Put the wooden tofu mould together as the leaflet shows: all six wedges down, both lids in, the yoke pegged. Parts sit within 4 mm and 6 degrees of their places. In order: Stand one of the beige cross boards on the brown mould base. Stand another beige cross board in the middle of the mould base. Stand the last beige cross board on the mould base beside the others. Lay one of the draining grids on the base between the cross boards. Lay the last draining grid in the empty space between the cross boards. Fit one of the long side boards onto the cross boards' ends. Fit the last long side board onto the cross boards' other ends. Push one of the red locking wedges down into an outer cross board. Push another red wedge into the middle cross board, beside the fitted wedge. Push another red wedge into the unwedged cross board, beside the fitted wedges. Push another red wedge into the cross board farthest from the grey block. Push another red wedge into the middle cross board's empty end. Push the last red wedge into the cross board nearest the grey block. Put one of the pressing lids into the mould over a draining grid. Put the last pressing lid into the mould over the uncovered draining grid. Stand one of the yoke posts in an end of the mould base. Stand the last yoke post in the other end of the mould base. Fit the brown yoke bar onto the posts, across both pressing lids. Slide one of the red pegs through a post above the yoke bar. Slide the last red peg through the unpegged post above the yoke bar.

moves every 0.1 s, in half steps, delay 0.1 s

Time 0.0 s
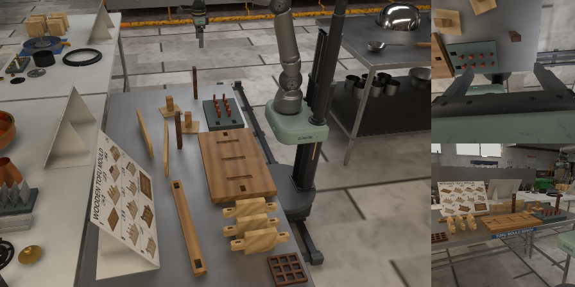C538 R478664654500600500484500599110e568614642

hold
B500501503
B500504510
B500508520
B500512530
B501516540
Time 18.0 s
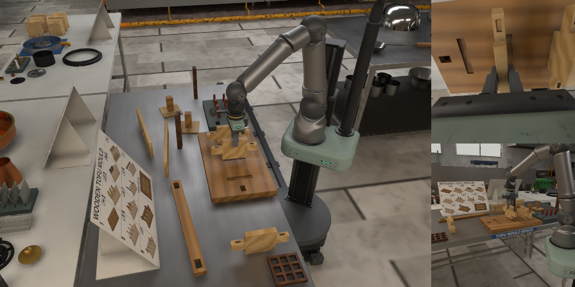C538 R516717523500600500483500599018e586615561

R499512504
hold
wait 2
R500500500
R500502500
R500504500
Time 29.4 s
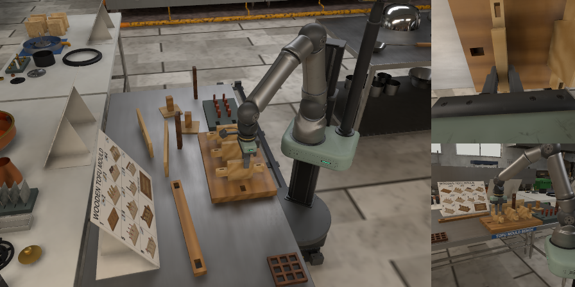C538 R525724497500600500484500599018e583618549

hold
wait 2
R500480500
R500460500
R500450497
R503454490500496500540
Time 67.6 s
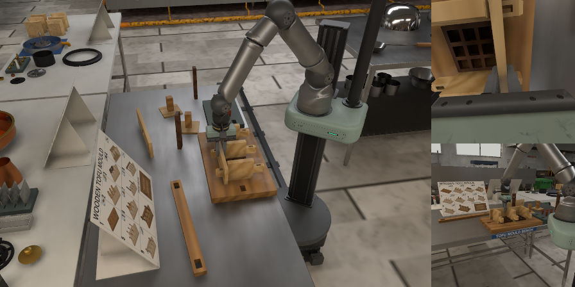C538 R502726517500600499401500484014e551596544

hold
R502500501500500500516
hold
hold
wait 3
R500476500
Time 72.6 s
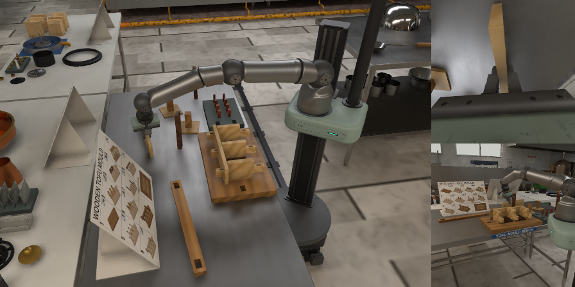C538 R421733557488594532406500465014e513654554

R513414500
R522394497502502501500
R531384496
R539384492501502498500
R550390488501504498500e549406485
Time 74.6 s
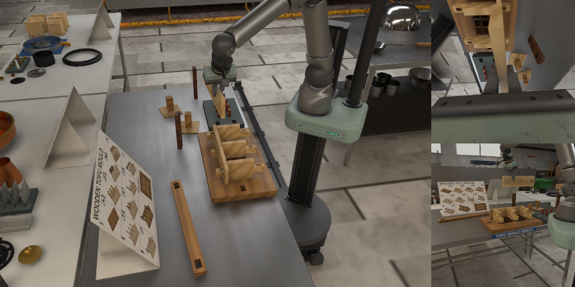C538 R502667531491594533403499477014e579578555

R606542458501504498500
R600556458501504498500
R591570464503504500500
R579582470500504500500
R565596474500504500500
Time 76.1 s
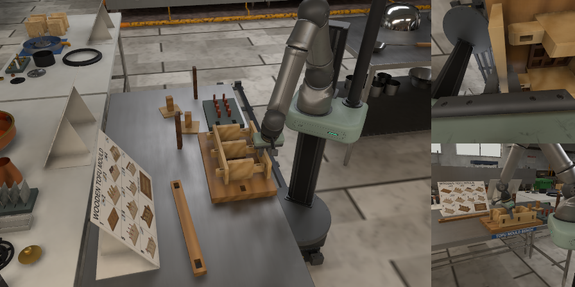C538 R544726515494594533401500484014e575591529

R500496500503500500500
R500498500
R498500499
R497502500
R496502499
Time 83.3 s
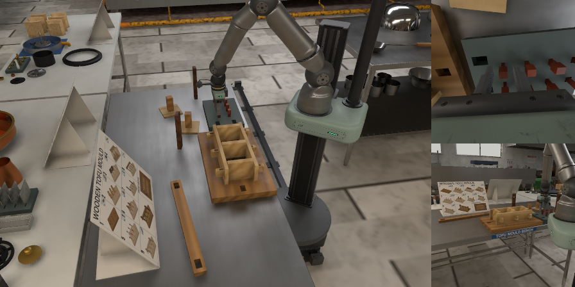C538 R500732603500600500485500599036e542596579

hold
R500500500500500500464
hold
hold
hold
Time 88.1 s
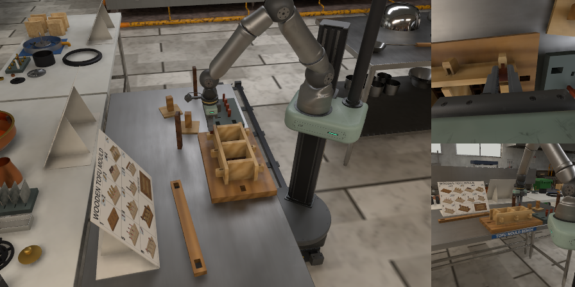C538 R491719552500600500485500599015e552593552

R500510500
R500510500
R500510500
R500510500
R500510500
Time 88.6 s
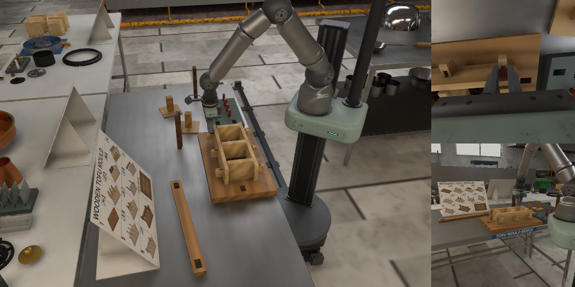C538 R491722552500600500485500599015e550594551

R500510500
R500508500
R500506500
R500504500
hold
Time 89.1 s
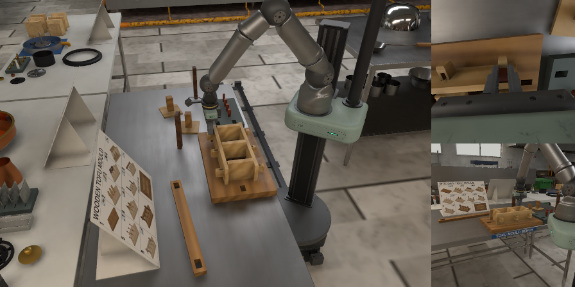C538 R491724552500600500485500599015e549595551

hold
R500502500500498500515
hold
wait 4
R500480500
R502458501e527482498
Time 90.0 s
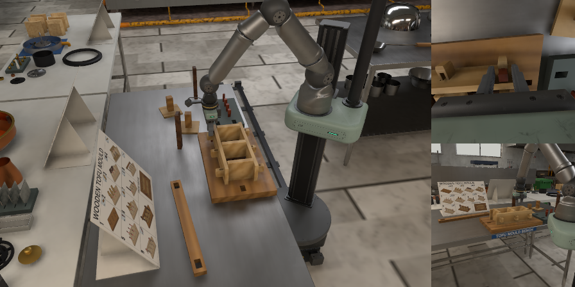C538 R491724552500600500484500599030e549594551

R504448505
R506448515500500500506
R516462542
R526482568
R534502587
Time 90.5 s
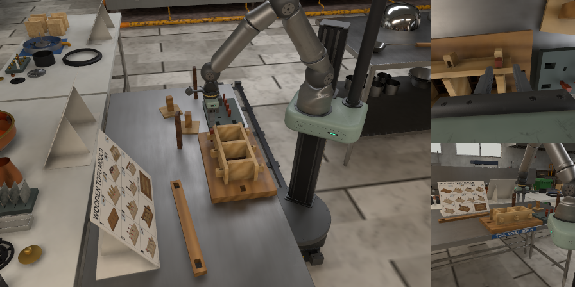C538 R493712556500600500484500599036e556589554

R540514596
R540520599
R539526600
R538528598
R540528596500502500500
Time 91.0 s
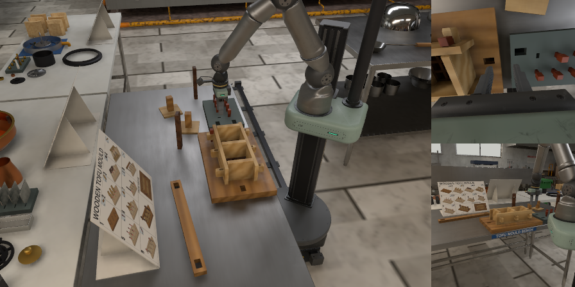C538 R503716582500600500484500599036e557586567

R534524587
R528520572
R521514549
R514508531
R505504516
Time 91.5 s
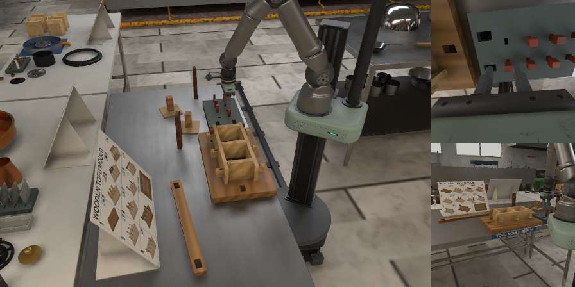C538 R511722603500600500484500599036e554587579

R501502506
hold
hold
R500522500
R500546500
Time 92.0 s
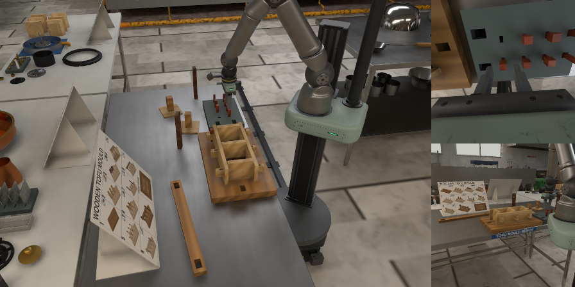C538 R512723605500600500484500599036e554587580

R500548500
R500536500
R501520498
hold
R500500500
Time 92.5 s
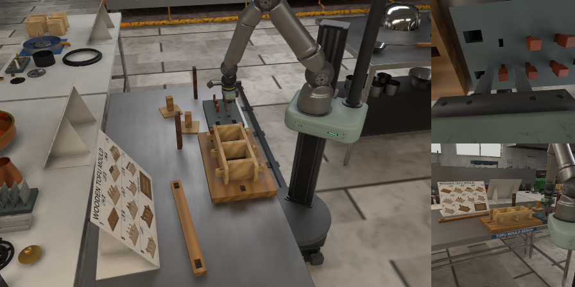C538 R512733605500600500485500599036e546593583

R500500500500500500464
hold
R500500500
hold
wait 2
R500478500
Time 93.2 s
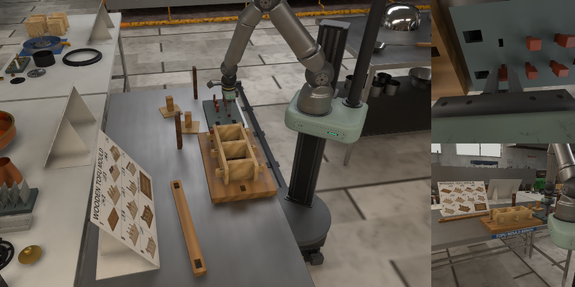C538 R512733605500600500485500599015e546593583

R498452499
R499422494
R498404483
R492404458
R486414433
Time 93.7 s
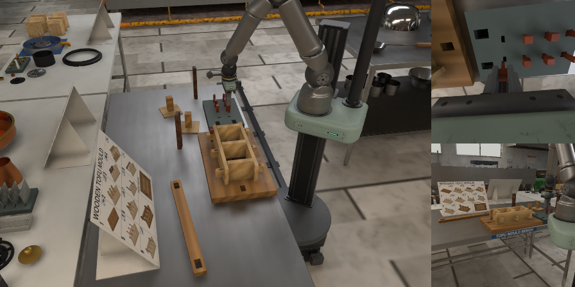C538 R512717604499600500485500599015e558585578

R481432413
R480450399
R477468392
R477478389
R477484386
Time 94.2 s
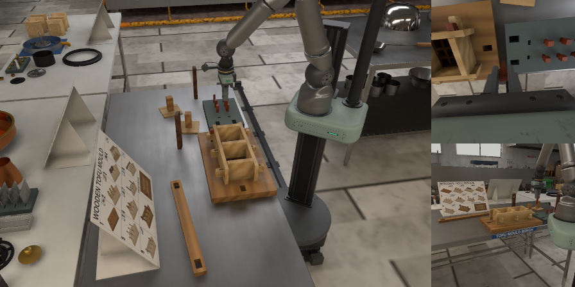C538 R506699577500600500485500599015e572579567

R476490383500498500500
R475496385
R477498386
R477502386
R477508389
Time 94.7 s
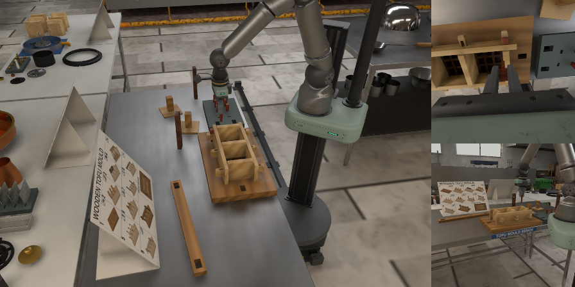C538 R501697548500600501484499599015e570581557

R478516397
R483526414
R490540444
R494548475
R498544493
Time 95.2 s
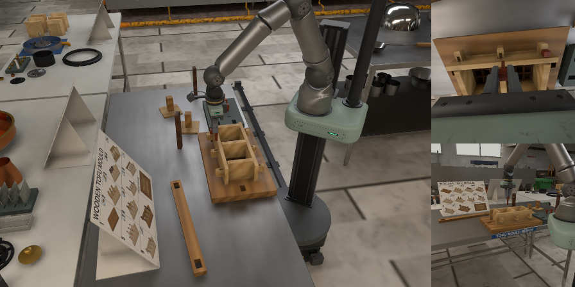C538 R496703523500600501484499599015e563588545

R498534499
R500520500
hold
hold
hold
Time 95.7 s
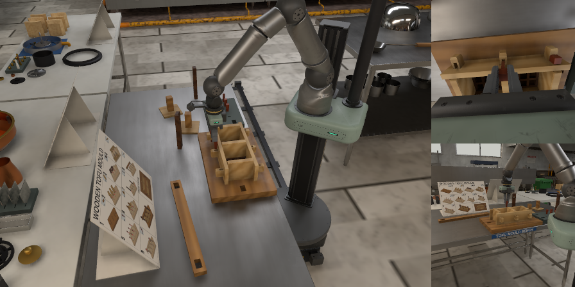C538 R496711522500600500484500599015e560591542

hold
R502502501
R504504501
R503506500
R500508500
R500510500
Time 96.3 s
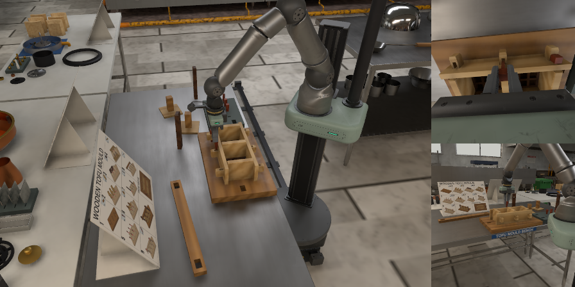C538 R496712523500600500484500599015e559592542

R500510500
R500510500
R499510502
R500510500
R500510500
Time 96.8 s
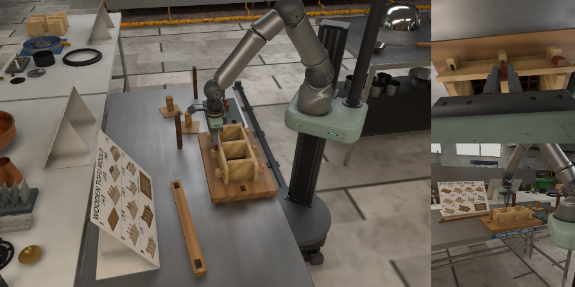C538 R496715523500600500484500599015e558593541

R500510500
R500510500
R500510500
R500510500
R500510500
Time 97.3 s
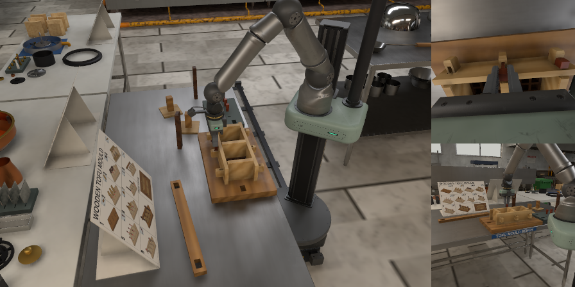C538 R496718523500600500484500599015e557594541

R500510500
R500510500
R500510500
R500510500
R500510500
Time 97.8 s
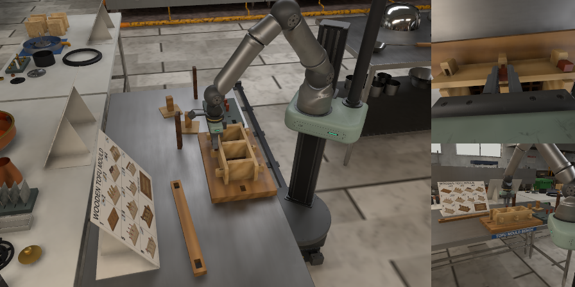C538 R496720523500600500484500599015e555595540

R500510500
R500510500
R500508500
R500508500
R500508500
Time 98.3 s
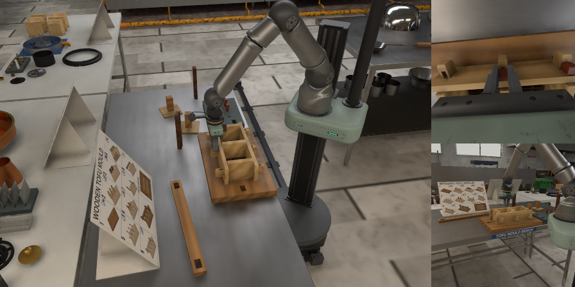C538 R496723523500600500484500599015e554596539

R500508500
hold
hold
R500502500500500500515
hold
hold
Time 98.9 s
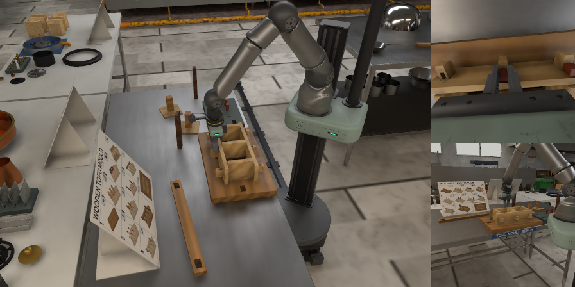C538 R496724523500600500484500599024e553597539

hold
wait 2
R500476500
R500452503
R501444511
R501450526500500500506
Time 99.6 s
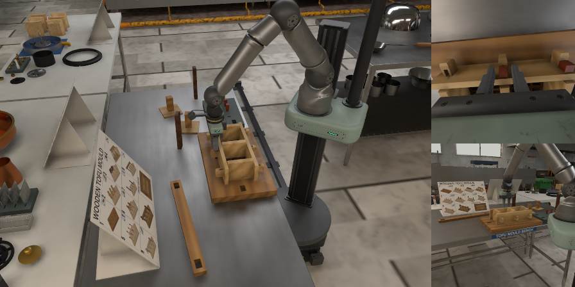C538 R496719523500600500484500599030e556595540

R501460561
R502472595
R502486615
R501496620
R503500621
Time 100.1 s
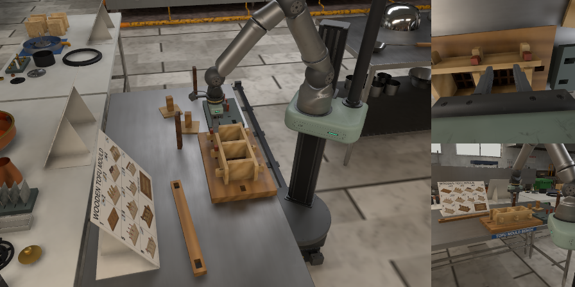C538 R496710542499600500484500599036e560587552

R503502621
R505506622
R503510621
R502512622
R502514622
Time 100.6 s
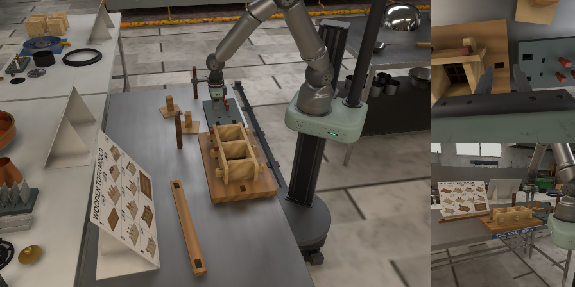C538 R497711575500600500484500599036e558586566

R503516621
R503522618
R504528604
R504534586
R500532556
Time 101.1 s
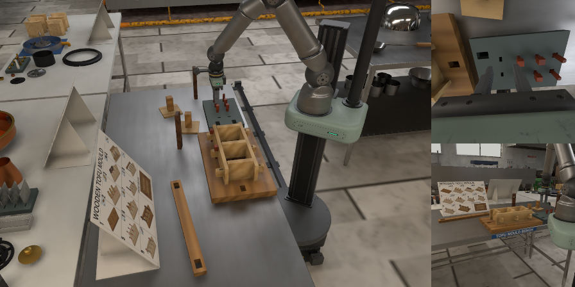C538 R498717608500600500484500599036e551589581

R501528528
R500516510
R499506502500502500500
hold
hold
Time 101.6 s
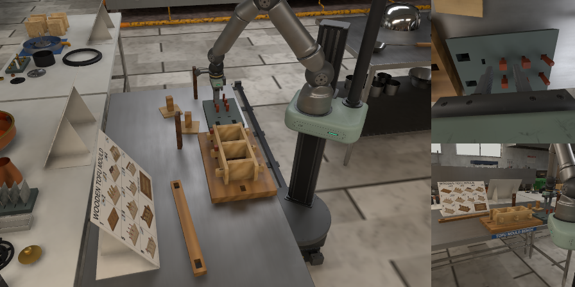C538 R498722616500600500484500599036e546593586

R500522500
R500544500
R500548500
R502538501
R501522498
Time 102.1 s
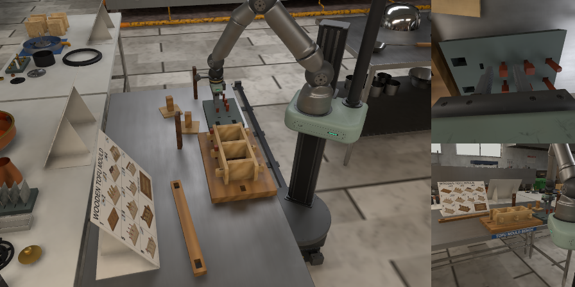C538 R498730616500600500485500599036e542597587

hold
hold
R500498500500500500464
hold
hold
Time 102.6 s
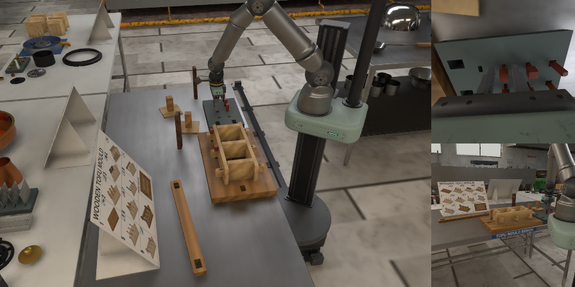C538 R498732615500600500485500599015e540598588

hold
hold
hold
R500478500
R500452500
R500426493
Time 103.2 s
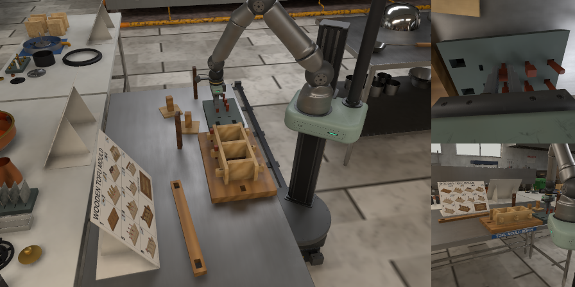C538 R498729616500600500485500599015e541597588

R499410482
R501410456
R503422427
R502440406
R502456396
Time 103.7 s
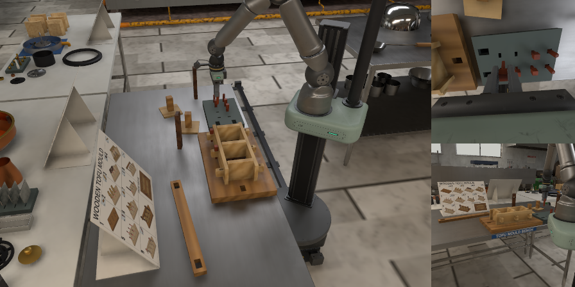C538 R498707603499600500485500599015e556586579

R500468389
R501474387
R502480386
R502486386
R501490384
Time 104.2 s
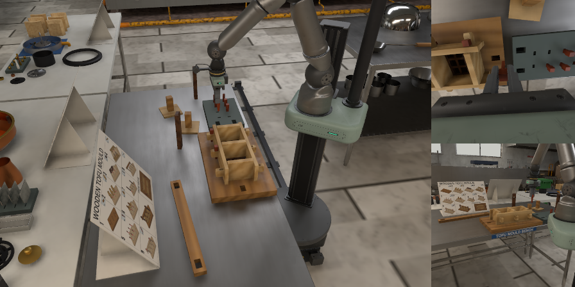C538 R499699573500600500485500599015e566581568

R501492384
R502494383500498500500
R502496383
R501498384
R501500384
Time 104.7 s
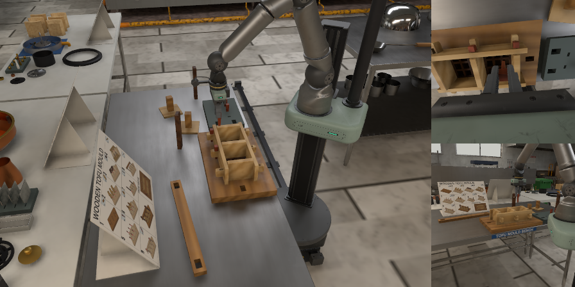C538 R499697541500600501484499599015e568582557

R501500384
R503502384
R502506386
R501512387
R501518397
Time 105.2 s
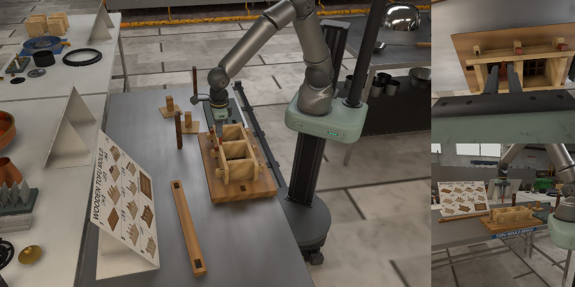C538 R500698506500600501484499599015e566589541

R502526416
R501536450
R500544477
R500542493
R500534497
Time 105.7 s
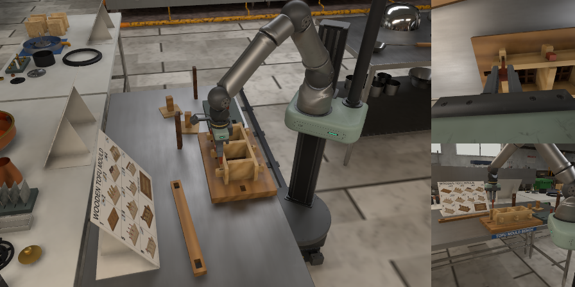C538 R500708493500600500484500599015e562596532

R500518500
hold
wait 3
R502502501
R503504502
R503508500
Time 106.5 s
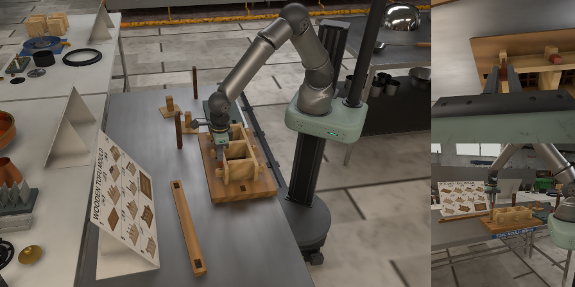C538 R500711493500600500484500599015e561597531

R501510498
R500510500
R500510503
R500510500
R500512500
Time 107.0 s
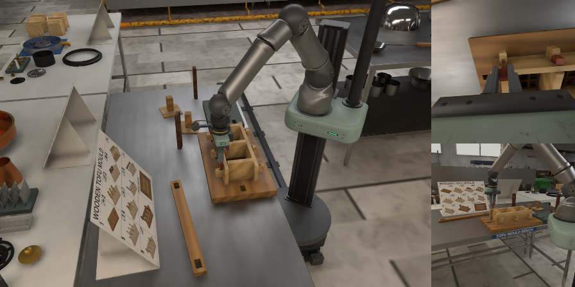C538 R501713493500600500484500599015e560597531

R500510500
R500510500
R500510500
R500510500
R500510500
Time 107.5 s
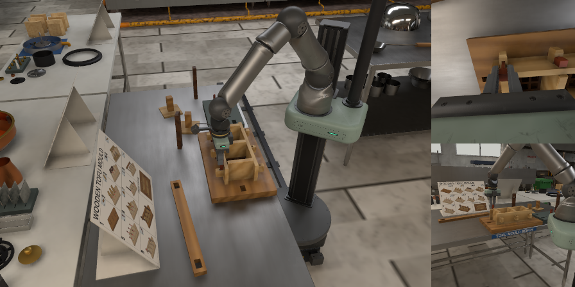C538 R501716493500600500484500599015e559599530

R500510500
R500510500
R500510500
R500510500
R500510500
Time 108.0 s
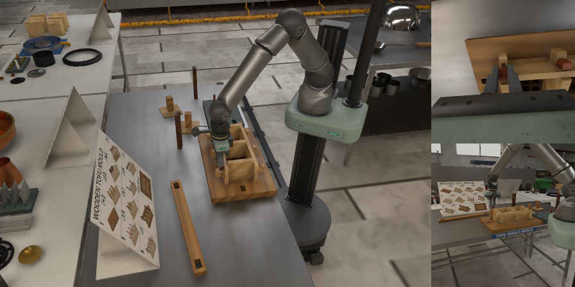C538 R501719493500600500484500599015e558600529

R500510500
R500510500
R500510500
R500510500
R500510500
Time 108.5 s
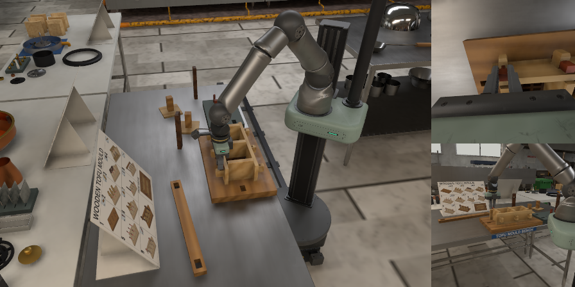C538 R501722493500600500484500599015e557601528

R500510500
R500510500
R500508500
hold
hold
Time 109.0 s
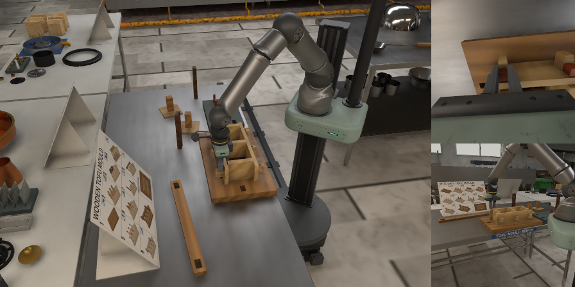C538 R501724493500600500484500599015e556602527

R500502500500500500515
hold
hold
hold
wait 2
R500478500
